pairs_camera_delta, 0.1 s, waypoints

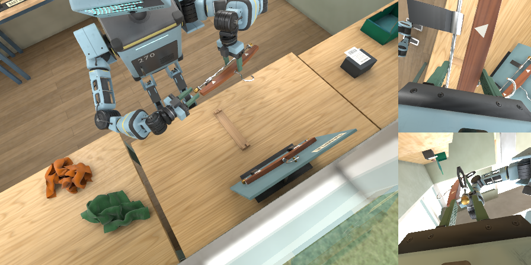R -25 -171 968, 73 -65 22, -68 -64 35, 34. L 153 -301 996, 25 56 79, 64 52 -57, 68. Base. Camera 1074, -12 -43 -90

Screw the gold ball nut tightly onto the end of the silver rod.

R: position x=+0 y=-1 z=+1 rotation rx=-11.1 ry=+9.9 rz=-3.3 | L: position x=+0 y=+0 z=-1 rotation rx=+0.1 ry=-0.1 rz=+0.0 grip=-40 | base forward=+0 left=+0 turn_left=+0.0
